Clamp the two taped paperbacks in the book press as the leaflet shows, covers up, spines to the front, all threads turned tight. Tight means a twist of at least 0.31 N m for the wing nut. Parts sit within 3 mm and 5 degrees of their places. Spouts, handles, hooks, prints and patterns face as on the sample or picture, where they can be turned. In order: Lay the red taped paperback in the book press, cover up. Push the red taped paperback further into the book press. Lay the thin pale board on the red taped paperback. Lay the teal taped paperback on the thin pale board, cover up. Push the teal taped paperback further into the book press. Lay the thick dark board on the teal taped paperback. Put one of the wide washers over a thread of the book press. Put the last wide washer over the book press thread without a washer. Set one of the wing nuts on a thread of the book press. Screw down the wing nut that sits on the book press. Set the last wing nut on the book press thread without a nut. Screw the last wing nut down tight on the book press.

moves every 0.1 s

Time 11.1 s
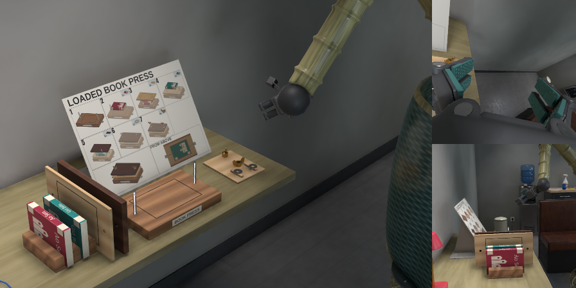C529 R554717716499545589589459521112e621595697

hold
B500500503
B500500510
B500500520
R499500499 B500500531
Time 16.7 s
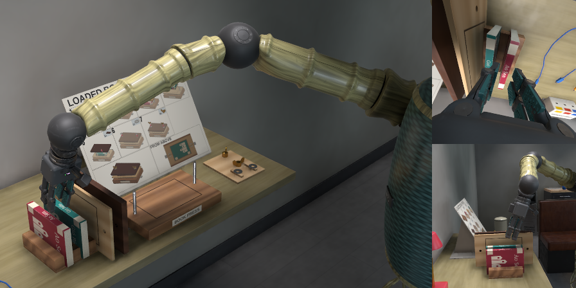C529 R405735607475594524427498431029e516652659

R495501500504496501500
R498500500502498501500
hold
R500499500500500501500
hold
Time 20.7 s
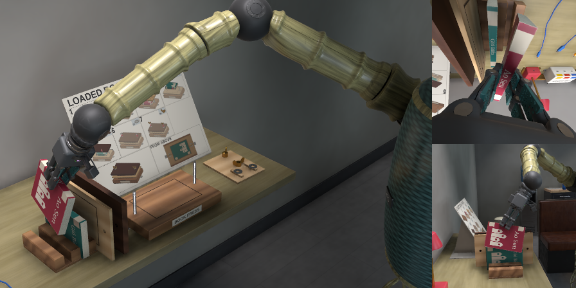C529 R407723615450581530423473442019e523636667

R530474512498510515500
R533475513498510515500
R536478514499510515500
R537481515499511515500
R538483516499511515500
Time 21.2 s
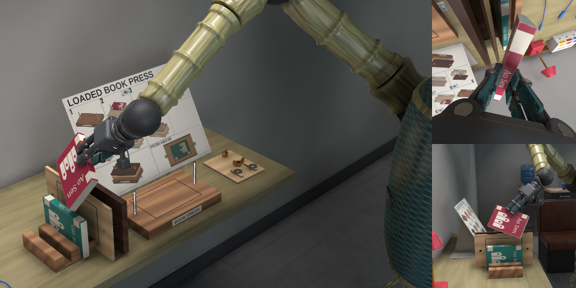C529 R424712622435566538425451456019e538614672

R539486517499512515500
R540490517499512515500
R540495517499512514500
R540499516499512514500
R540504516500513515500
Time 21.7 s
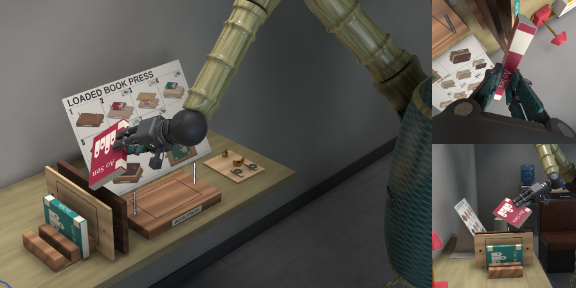C529 R449708632428545553436428474019e548602671

R540509515500513515500
R538515513500513514500
R537522512500513514500
R536529510500513515500e479520478
R534535508500513515500
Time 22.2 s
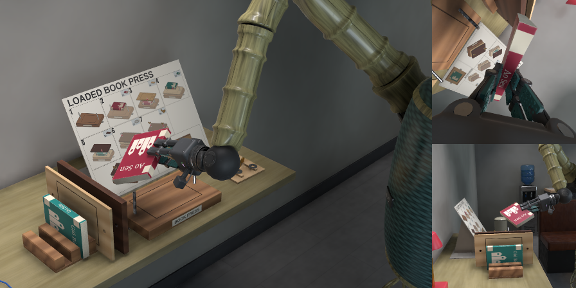C529 R470720639432526569454412488019e543605662

R531540507500513514500
R529544506500513514500e471536458
R526547505500513515500e478534435
R523548505500512515500e481538435
R520549505500512515500e478549454
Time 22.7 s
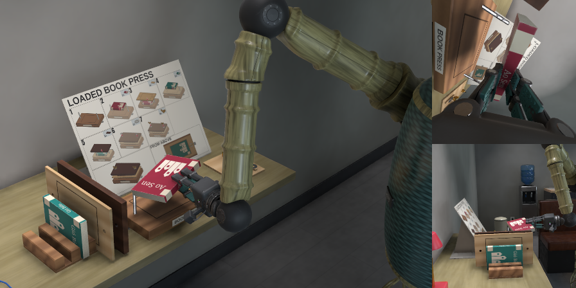C529 R483742642443510582476403496019e529623637

R518549508499512515500e480552458
R514546510499511514500e483549466
R511538506500509512500
R507527503500506508500
R503517504500503505500
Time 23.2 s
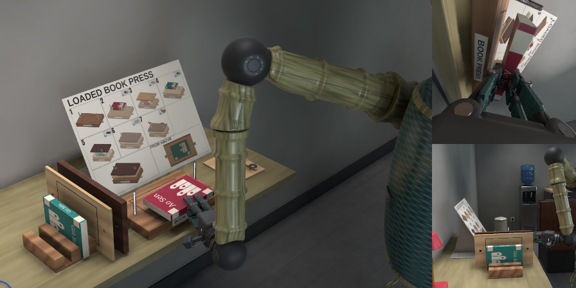C529 R490765646459499591499400499019e520648624

R502508502500502503500
R501502500
R501500500
R501500501500500501500
hold
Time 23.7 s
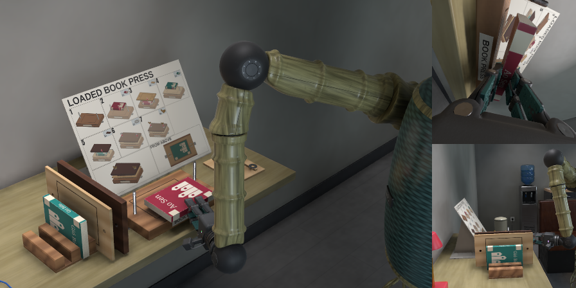C529 R491766647460498592502400499019e519651624

hold
R501504500500500500500
R503509501499500499500
R503511501499500499500
R502509500499500499511
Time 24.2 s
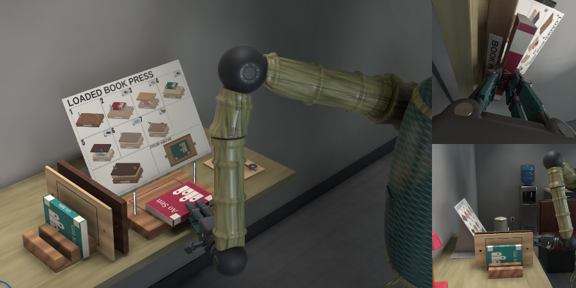C529 R492770647460500592500400501019e518653625

hold
R500501500
R500500500
hold
R503500497498497499500
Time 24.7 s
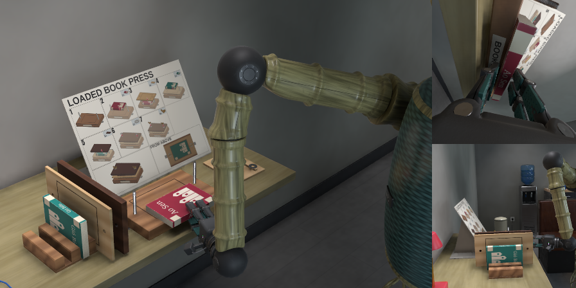C529 R492771647460501592500400501030e518654625

R506500494496493497500
R509499491495490496500
R510499489493488495500
R508497491492486495500
R504493494492486495500
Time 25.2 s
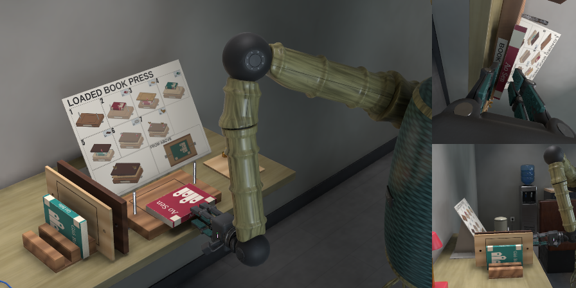C529 R496770642441516579490401512030e520646625

R500488498493487494500
R496485502494488495500
R491489507496492497500
R487495511498496498500
R485499513
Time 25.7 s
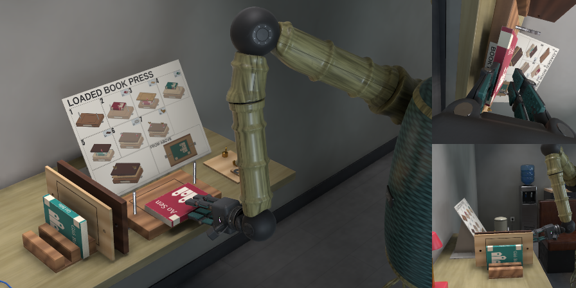C529 R492765645431526567481403518030e524633633

R486500513
R488500512
R490499510
R494500506
hold
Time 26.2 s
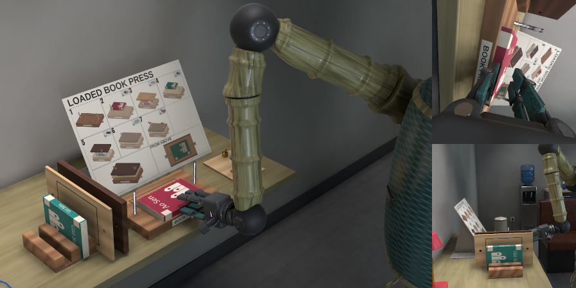C529 R487765650431526567481403518030e524632638

hold
hold
R497500503
R493500507
R490500509
R490499509
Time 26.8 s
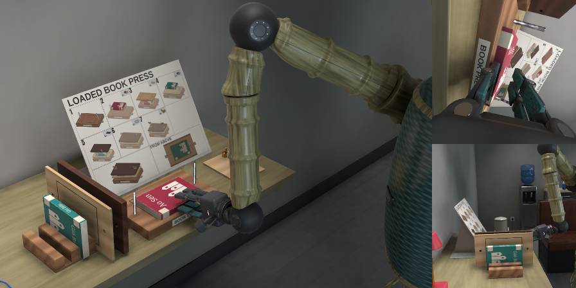C529 R484765653431526567481403518030e524632640

R492499507
R495500505
R497500503
R499500501
hold
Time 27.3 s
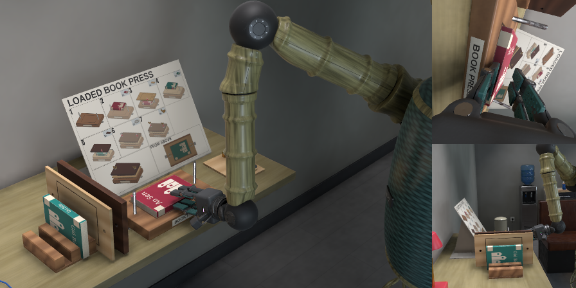C529 R481765655431526567481403518030e524632641

hold
R503495497498501501500
R505491494496503502500
R503488493492506503500
R498488493489508504500
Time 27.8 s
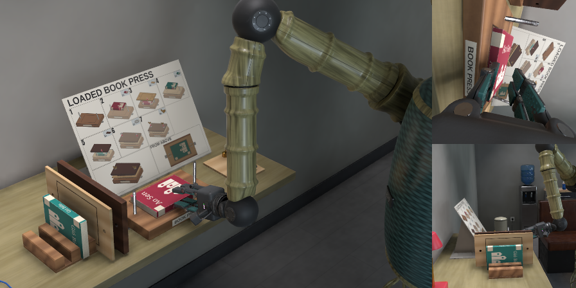C529 R483761653434530569486405528030e526629644

R492487492487509505500
R488486492486509505500
R485483491486509505500
R483482490486509505493
R481482490486510505500
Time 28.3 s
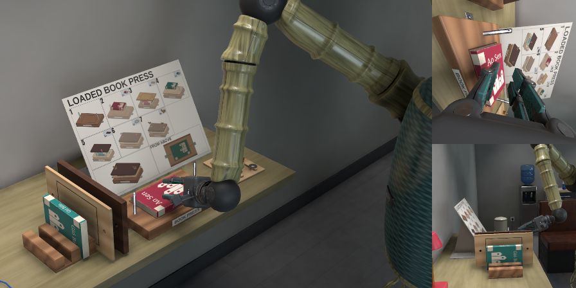C529 R475752648443542571503415553024e530622657

R479481490486510505500
R478480489487509505500
R477480489487509506500
R476480488486509506500
R475480489486509505500
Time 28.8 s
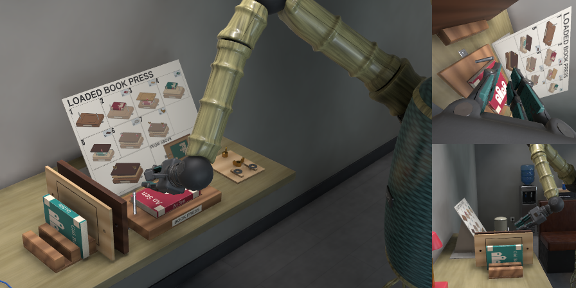C529 R462741642451555568523433570023e533618667

R476481489486509505500
R475481488486509505500
R474482488486509506500
R474483488486509506500
R474484487487509505500
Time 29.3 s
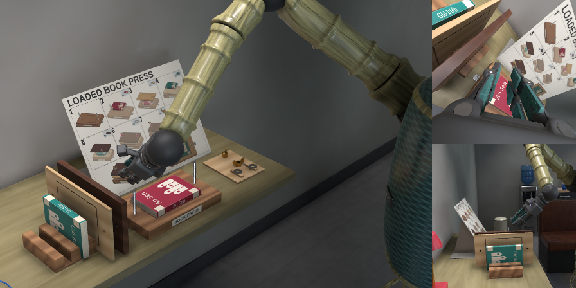C529 R449732636456566561541454579023e534619674

R472485487487509505500
R471487487486509506500
R471491486486509506500
R470494486486509506500
R469496484486509506500
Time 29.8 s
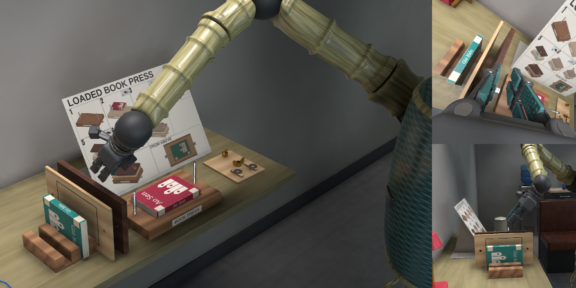C529 R431726629459577549561483578023e531625676

R471498485487508505500
R473499487489507505500
R481500490492505504500
R489500493495503502500
R495500496497501501500
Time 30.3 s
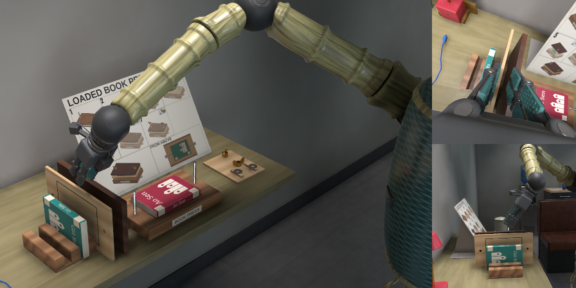C529 R420726623459582541570499572023e526632674

R497499499499500501500
R499499500500500501500
hold
hold
hold
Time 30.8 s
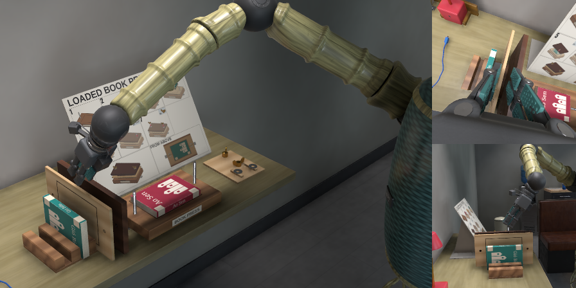C529 R419725623459582540570500572023e526632674

R496508503
R492516506
R489520508
R489520509
R492516508
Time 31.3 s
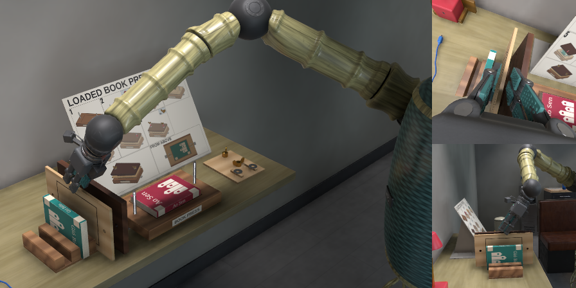C529 R414734627459582540570500572023e524638674

R495511506
R497506503
hold
hold
R501499500499500500477
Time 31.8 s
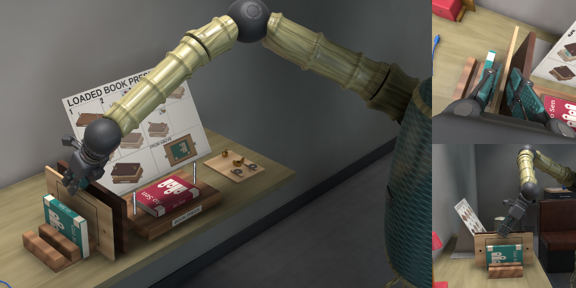C529 R413737628459582540570500572023e523640675

hold
R500499500
hold
hold
hold
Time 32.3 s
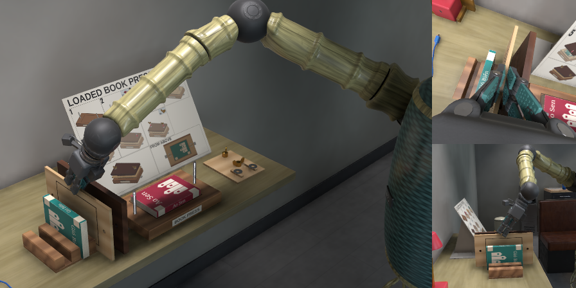C529 R413737628459582540570500572008e523640675

R500489500
R500477500501500501500
R501462499502499501500
R501453497504498502500
R498447496507496503500
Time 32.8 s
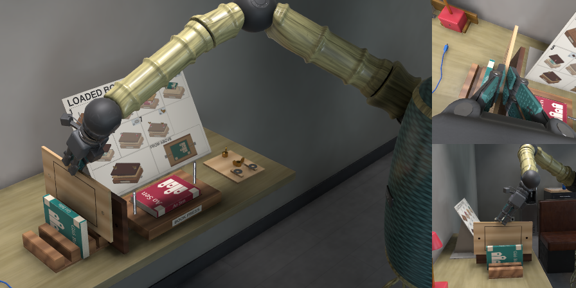C529 R413719628456579542568498573008e526633675

R497446493510494503500
R496446489512493504500
R495448484512492505500
R496454482513491504500
R498461482515491503500
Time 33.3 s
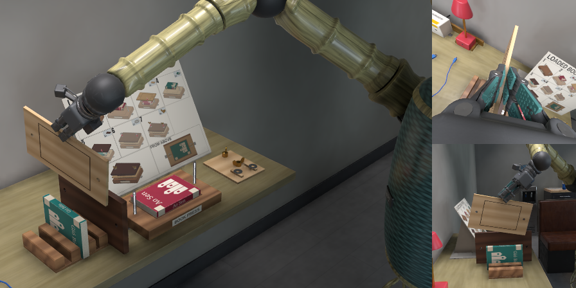C529 R411692621444565552556484581008e532620665

R502472485515491503500
R508482489515490503500
R514493496515490502500
R518501501515491501500
R522509505516491500500
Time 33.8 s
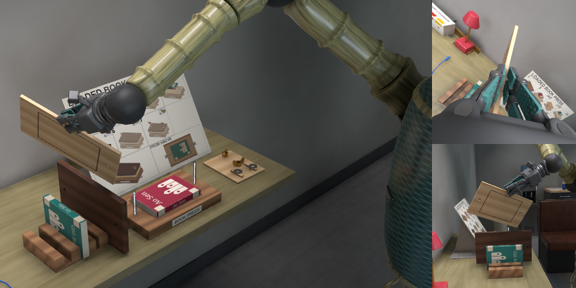C529 R417687617432546556542461582008e538611658

R525514507516491499500e513484496
R527518511516491499500
R529519514516491500500
R530523516515492499500
R531525516516492499500
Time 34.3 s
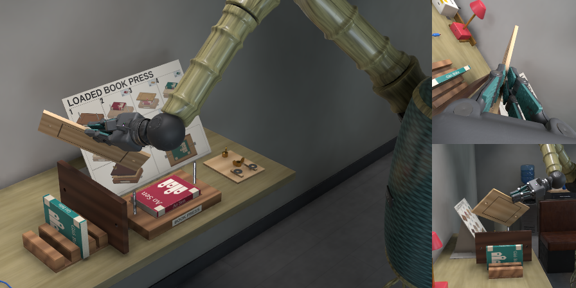C529 R433698624422530555527437573008e544603657

R531527515516492499500
R531528515516492499500
R531530516516492498500
R531531516516492498500
R531531515516492499500
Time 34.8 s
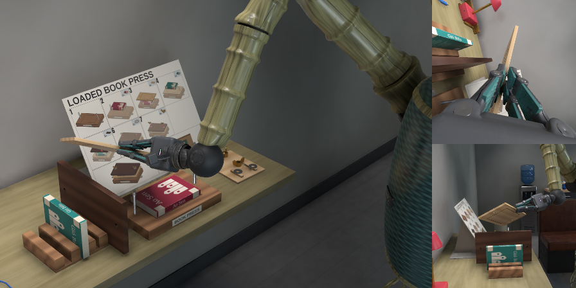C529 R450715633413517547513417554008e544603653

R531532515516492499500
R530533515517492499500e490513477
R530533515516491499500e488517475
R530533515516491500500
R531532516516492500500
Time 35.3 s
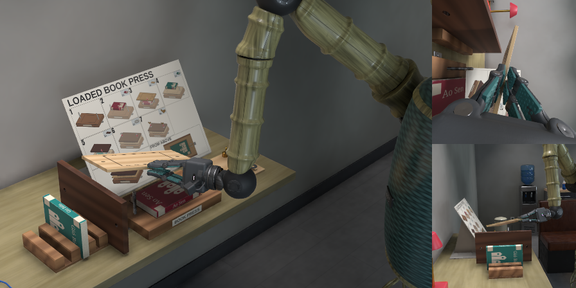C529 R465732640407507535505405531008e538611642

R530532517516491500500
R530531517516491500500
R528529516514492501500e481536476
R524525514512493501500
R517517510509495501500
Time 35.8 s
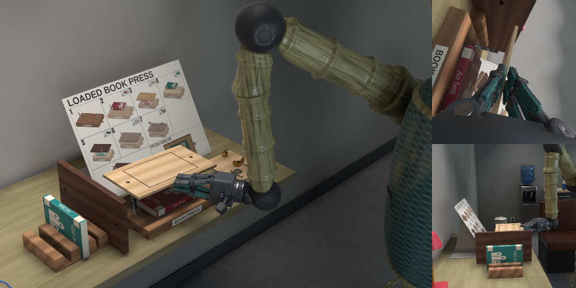C529 R482750649402499518501400503008e527629631

R511509507506498501500
R506504503504499500500
R503502501
hold
hold
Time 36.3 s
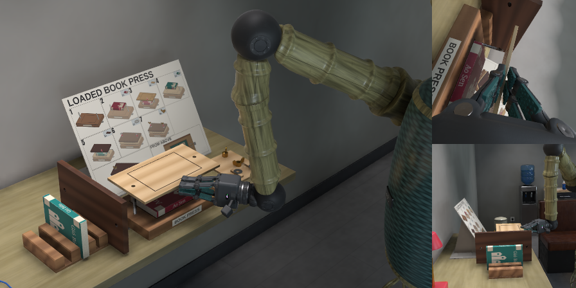C529 R485752650401499516501400499008e525633629

R500499500501500501500
hold
hold
R500500500
R501502501500500500500
R502503502499500500500
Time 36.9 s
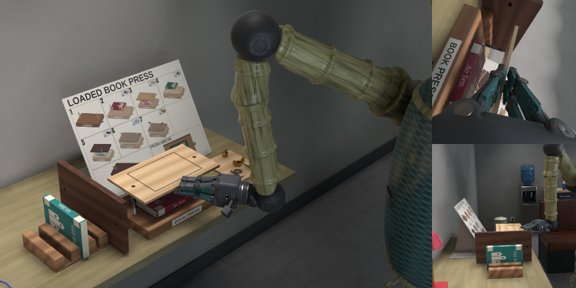C529 R485752651401499516501400499008e525634629

R501504501
R500504500
R500503500
R501503500
R501504500
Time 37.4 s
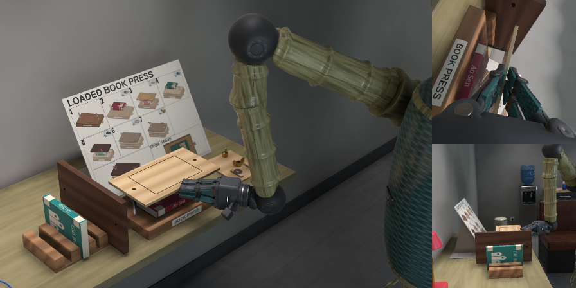C529 R485755651401500516500400500008e523636631

hold
hold
hold
R500506500
R500513500
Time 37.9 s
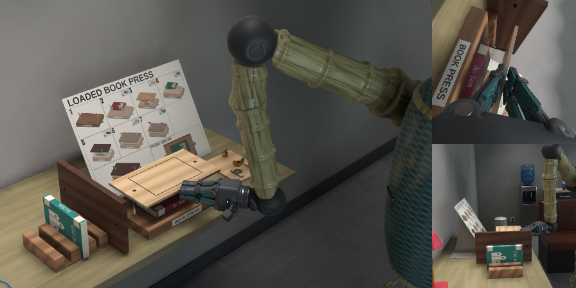C529 R485757651401500516500400500008e522638631

R500515500e493516496
R500515500e493516497
R501515499e493516498
R500514499e494515498
R500511500
